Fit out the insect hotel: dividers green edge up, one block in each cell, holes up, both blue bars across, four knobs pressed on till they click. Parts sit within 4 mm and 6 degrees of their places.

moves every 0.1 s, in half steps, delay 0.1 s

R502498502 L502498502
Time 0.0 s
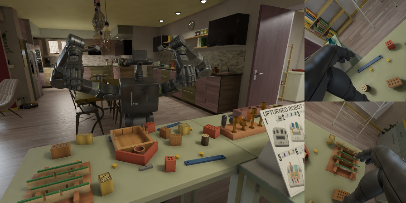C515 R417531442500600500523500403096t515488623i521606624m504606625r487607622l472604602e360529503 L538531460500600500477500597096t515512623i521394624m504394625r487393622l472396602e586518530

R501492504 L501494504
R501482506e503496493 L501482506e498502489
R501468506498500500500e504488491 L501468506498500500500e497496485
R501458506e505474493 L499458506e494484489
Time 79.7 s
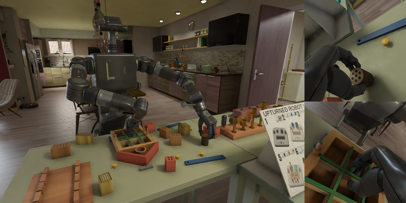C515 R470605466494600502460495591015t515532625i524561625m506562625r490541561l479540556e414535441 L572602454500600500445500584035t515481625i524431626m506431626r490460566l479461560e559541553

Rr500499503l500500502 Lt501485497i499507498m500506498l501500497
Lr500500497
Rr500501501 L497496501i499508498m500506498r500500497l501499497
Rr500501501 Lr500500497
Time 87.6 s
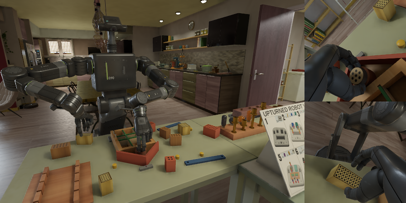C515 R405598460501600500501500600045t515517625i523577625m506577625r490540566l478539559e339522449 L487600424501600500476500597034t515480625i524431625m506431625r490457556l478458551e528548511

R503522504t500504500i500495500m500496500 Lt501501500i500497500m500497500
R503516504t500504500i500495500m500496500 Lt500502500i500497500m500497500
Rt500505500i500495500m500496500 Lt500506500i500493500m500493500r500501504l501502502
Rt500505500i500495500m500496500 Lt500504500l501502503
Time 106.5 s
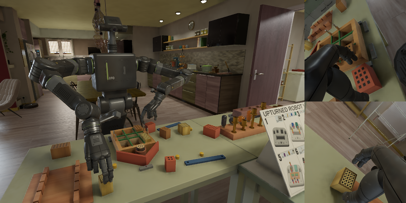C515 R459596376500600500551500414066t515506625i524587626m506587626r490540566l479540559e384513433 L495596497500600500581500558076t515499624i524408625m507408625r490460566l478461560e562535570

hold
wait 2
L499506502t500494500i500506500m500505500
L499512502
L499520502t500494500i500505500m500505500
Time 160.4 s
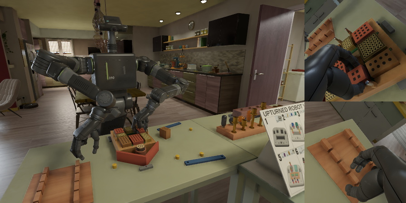C515 R437590395499600500428500431035t515522624i524572625m507572625r490540566l479539560e389505433 L484599465500600500591500541029t515476624i524432625m506432625r490457556l478458551e549548537

hold
hold
hold
L499502502t501493499i500504499m500503499
Lt501500500i500500501m500501500
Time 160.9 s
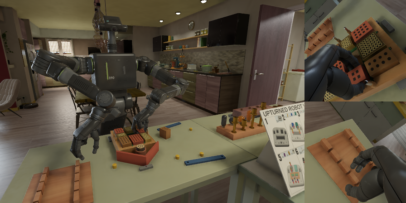C515 R437590395499600500428500431035t515522624i524572625m507572625r490540566l479539560e389505433 L484600465500600500591500541029t515477624i524433625m506432625r490457556l478458551e549548537

Lt500501500i500499500m500499500
Lt500501500i500498500m500498500
L501502503t500501500i500497500m500497500
L501498503t500502500i500496500m500497500
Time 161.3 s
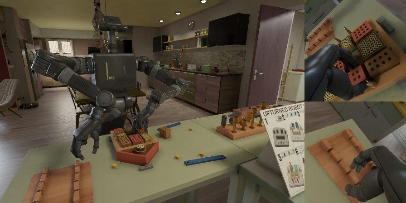C515 R437590395499600500428500431035t515522624i524572625m507572625r490540566l479539560e390505433 L484600465500600500591500541033t515479624i524431625m506430625r490457556l478458551e549549537

L501488503t500509500i500488500m500491500r500502504l500501503
L501474503t500516500i500485500m500487500
L511452505500498500500t500510500i500489500r500502507l501502506
L526440511500494500500t500504500r500500504l501501503e524466514
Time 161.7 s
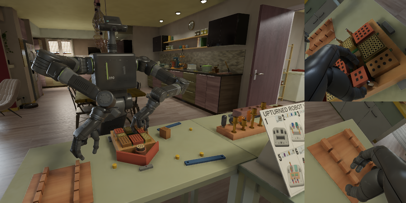C515 R437590395499600500428500431035t515522624i524572625m507572625r490540566l479539560e390505433 L484597465500600500591500541056t515490624i524418626m506419625r490459559l478459554e550548537

L554448521500486500500i500499500r500500504l500500503e534464539
L580466529500480500500l500500502e537470564
L593486533500476500500r500500502e535478578
L594500536500476500500r500500502
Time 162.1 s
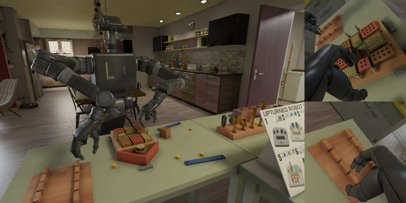C515 R437590395499600500428500431035t515522624i524572625m507572625r490540566l479539560e389505433 L497587469500600500586500551060t515491624i524416626m506416625r490459564l478460558e556541545

L594520536500478500500l501500501
L587536532500480500500r500501501
L564540523500484500500
L538532514500490500500l500501501
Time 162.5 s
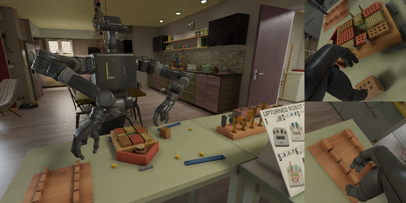C515 R437590396499600500428500431035t515522624i524572625m507572625r490540566l479539560e389505433 L516593476500600500577500564060t515491624i524416626m506416625r490460566l479460559e561539561

L515518505
hold
L499498502
hold
L499498502t500497500i500502500m500503500
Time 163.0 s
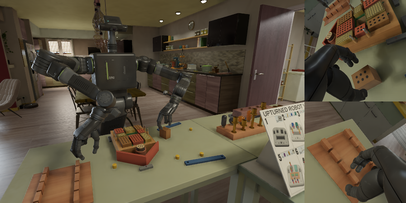C515 R437590395499600500428500431035t515522624i524572625m507572625r490540566l479539560e390505433 L519596477500600500575500566060t515491624i524416626m506416625r490460566l478461560e561539565

L497504501t500495500i500505500m500505500
L497510501500498500500m500505500
L497516501t500496500i500505500m500505500
L499520502t500496500i500505500m500505500
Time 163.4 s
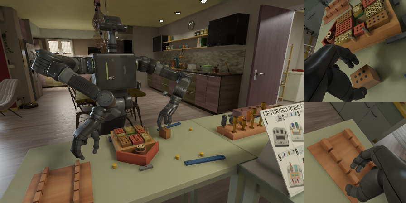C515 R437590396499600500428500431035t515522624i524572625m507572625r490540566l479539560e390505433 L519598477500600500575500567051t515487624i524420626m506421625r490460566l478461560e561540565

L499518502t500496500i500505500m500505500
L499512502t500496500i500505500m500505500
L497506501t500496500i500506500m500505500
Lt500496500i500506500m500505500
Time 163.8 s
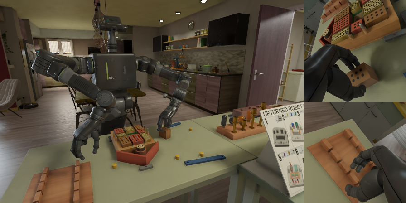C515 R437590396499600500428500431035t515522624i524572625m507572625r490540566l479539560e390505433 L519601477500600500574500567040t515482624i524427626m506427625r490460566l478461560e560541565

Lt500496500i500506500m500505500
L499498502t500497500i500502500m500501500
Lt501491499i499503499m500502499r500500498l501499498
Lt501486497i499505498m500504498r500500497
Lt501486497m500505498l501499497
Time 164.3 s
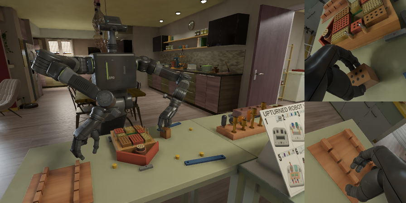C515 R437590396499600500428500431035t515522624i524572625m507572625r490540566l479539560e390505433 L519602477500600500574500567037t515481625i524430626m506429626r490460565l478461559e560542565

Lt501486497i499508498m500507498r500500497
Lr500500497l501500498
Lr500500497l500500498
Lr500500497l500500498
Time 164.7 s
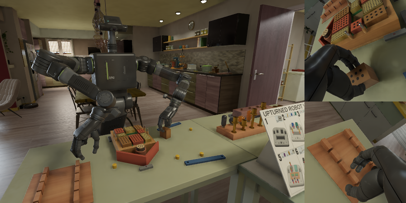C515 R437590396499600500428500431035t515522624i524572625m507572625r490540566l479539560e390505433 L519602477500600500574500567035t515480624i524430625m506430625r490460561l479460556e560542565

L497490501
L496476500500498500500r500499497l500499498
L481450493500486500500
L462430487500472500500
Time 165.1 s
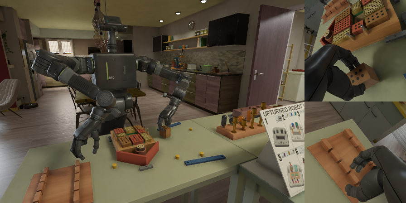C515 R437590395499600500428500431035t515522624i524572625m507572625r490540566l479539560e390505433 L519599477500600500573500568035t515480624i524430625m506430625r490460558l478459553e560541565

L440418481501456498500r500499499l500499498
L425420476501444498500
L414430470500436500500
L407442467500430500500r500499499
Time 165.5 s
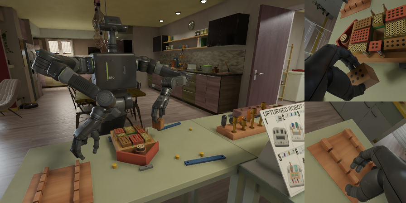C515 R437590396499600500428499431035t515522624i524572625m507572625r490540566l479539560e390505433 L506583473501600500548499588035t515480624i524430625m506430625r490459557l478458551e561538560

L404460465500426500500
L400484463497422501500
L402512464497424501500
L404538468500428500500
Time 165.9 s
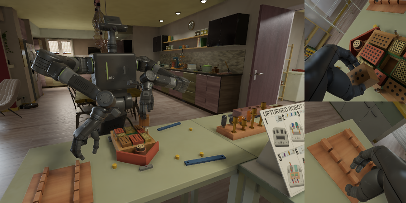C515 R437590395499600500428500431035t515522624i524572625m507572625r490540566l479539560e390505433 L486577465500600500497500600035t515480624i524430625m506430625r490458556l478458551e551546538

L423548475500440500500
L449542486500462500500
L478526495500480500500
L495510502
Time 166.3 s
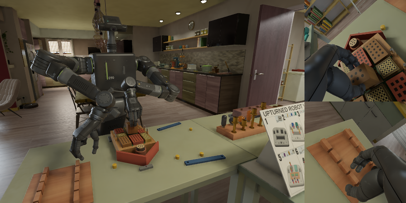C515 R437590395499600500428500431035t515522624i524572625m507572625r490540566l479539560e390505433 L472586460500600500462500592035t515480624i524430625m506430625r490458556l478458551e531557521

hold
hold
hold
L499498502
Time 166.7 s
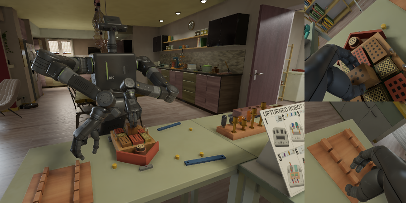C515 R437590395499600500428500431035t515522624i524572625m507572625r490540566l479539560e390505433 L472587460500600500460500592035t515480624i524430625m506430625r490458556l478458551e530558520

hold
L500502500499500497500
L504506497
L504508497
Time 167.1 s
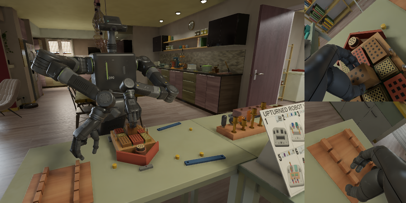C515 R437590395499600500428500431035t515522624i524572625m507572625r490540566l479539560e390505433 L472588460501600500460501592035t515480624i524430625m506430625r490458556l478458551e529558520

L502508501
L501508503
L501508503
L501508503
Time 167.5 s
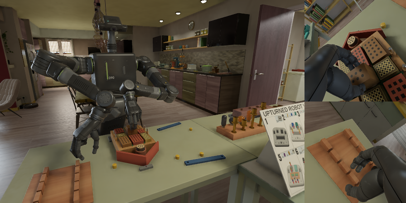C515 R437590395499600500428500431035t515522624i524572625m507572625r490540566l479539560e390505433 L472590459501600500460501592035t515480624i524430625m506430625r490458556l478458551e529559521

L501508503
L501508503
L499508502
L499508502
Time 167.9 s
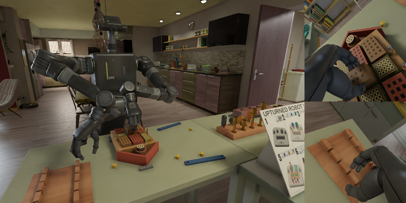C515 R437590395499600500428500431035t515522624i524572625m507572625r490540566l479539560e390505433 L472592459501600500460501592035t515480624i524430625m506430625r490458556l478458551e529560521

L501508503
L501510503
L501510503
L501508503
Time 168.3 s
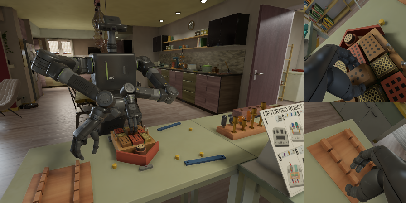C515 R437590395499600500428500431035t515522624i524572625m507572625r490540566l479539560e390505433 L472594459501600500460501592035t515480624i524430625m506430625r490458556l478458551e529560522

L501508503
L501508503
L501508503
L501498503
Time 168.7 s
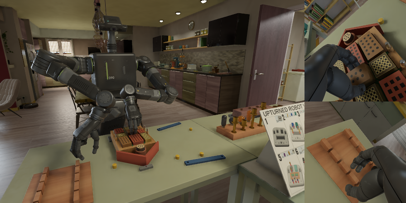C515 R437590395499600500428500431035t515522624i524572625m507572625r490540566l479539560e390505433 L472596459501600500460501592035t515480624i524430625m506430625r490458556l478458551e529561523

hold
hold
hold
hold
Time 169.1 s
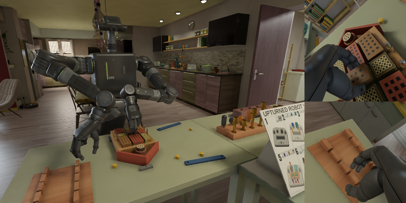C515 R437590395499600500428500431035t515522624i524572625m507572625r490540566l479539560e390505433 L472596459501600500460501592035t515480624i524430625m506430625r490458556l478458551e529561523

hold
Lt501490498i500506499m499506498r500499500
L501496503t500497500i500502500m500502500
Lt500501500i500499500m500499500r500501500
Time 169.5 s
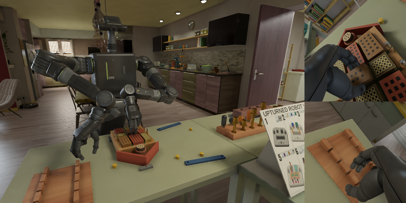C515 R437590395499600500428500431035t515522624i524572625m507572625r490540566l479539560e390505433 L472596459501600500460501592035t515480624i524430625m506430625r490457556l478458551e529561523

Lt500501500i500499500r500501500
L499494502t500501500i500498500m500498500
L499492502t500502500i500497500m500497500
L502490501t500504500i500493500m500493500r500500503l500501503
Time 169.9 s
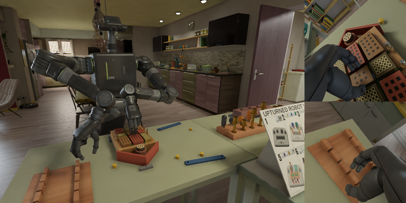C515 R437590395499600500428500431035t515522624i524572625m507572625r490540566l479539560e390505433 L472595459501600500460501592039t515482624i524428626m506428625r490458556l478458551e529561523

L506486501t500503500r500501504
L519480494500502500500r500503504l501502506
L534476486r500501506l500501503
L555480476500504500500l500500503
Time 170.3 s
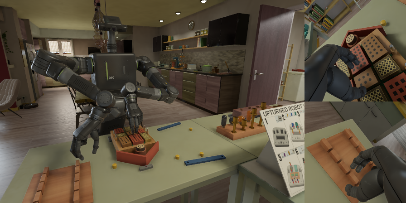C515 R437590395499600500428500431035t515522624i524572625m507572625r490540566l479539560e390505433 L475592458501600500461501592049t515485624i524422626m506422625r491460561l478460556e530560523

L573488467l500500502
L587494461500504500500r500500502
L592498459500506500500l501501502e546470525
L592498459e540470522
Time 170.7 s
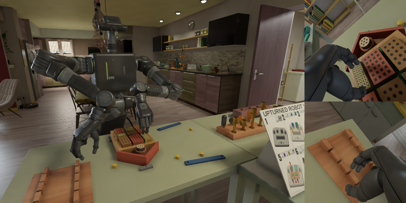C515 R437590395499600500428500431035t515522624i524572625m507572625r490540566l479539560e390505433 L490591451501600500463500593049t515485624i524421625m506421625r490460565l478460558e537556526

L592498459497504501500e532472521
L591498456497506501500
L594500456500506500500
L593506457500504500500
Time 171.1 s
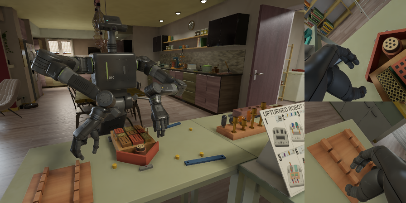C515 R437590395499600500428500431035t515522624i524572625m507572625r490540566l479539560e390505433 L509591441501600500467500594049t515485624i524421625m506421625r491460566l479461559e545550530

L593510457498504499500
L590520458498506499500
L591530456500506500500
L589536457499504502500
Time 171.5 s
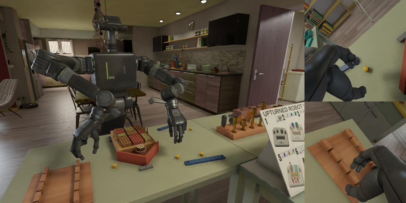C515 R437590395499600500428500431035t515522624i524572625m507572625r490540566l479539560e390505433 L529594432501600500471500596049t515485624i524421625m506421625r491460566l479461559e547547531

L591538456497504501500
L588538459498504499500
L582536461498504499500
L568530467498504499500
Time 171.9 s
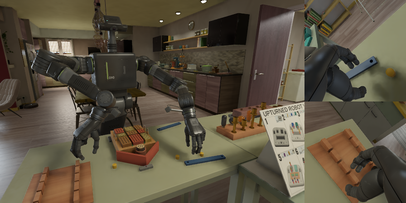C515 R437590395499600500428500431035t515522624i524572625m507572625r490540566l479539560e389505433 L548603423500600500474500596049t515485624i524421625m506421625r491460566l479461559e544546526

L553524475
L530514486
L513506496500502500500
L503500499
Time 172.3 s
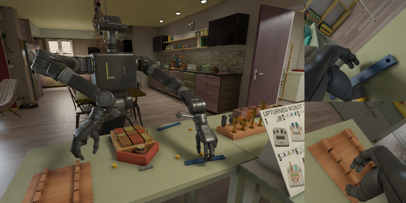C515 R437590395499600500428500431035t515522624i524572625m507572625r490540566l479539560e389505433 L558607418500600500475500597049t515485624i524421625m506421625r491460566l479461559e537544517

hold
hold
hold
L499502502t500495500i500505500m500505500
L501508503
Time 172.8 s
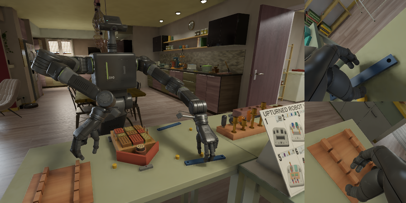C515 R437590395499600500428500431035t515522624i524572625m507572625r490540566l479539560e389505433 L558608417500600500476500597049t515485624i524422626m506422625r491460566l479461559e536544516

L498512504t500495500i500505500m500505500
L498514504t500496500i500505500m500505500
L498514504t500496500i500505500m500505500
L498512504500498500500t500496500i500506500m500505500
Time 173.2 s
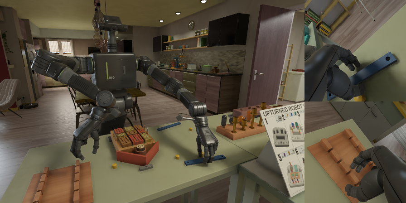C515 R437590395499600500428500431035t515522624i524572625m507572625r490540566l479539560e389505433 L558611417500600500476500597036t515479624i524429626m506429625r491460566l479461559e535545516

Lt500496500i500506500m500505500
L499500502t500496500i500506500m500505500
Lt500495500i500506500m500505500
Lt500495500i500506500m500505500
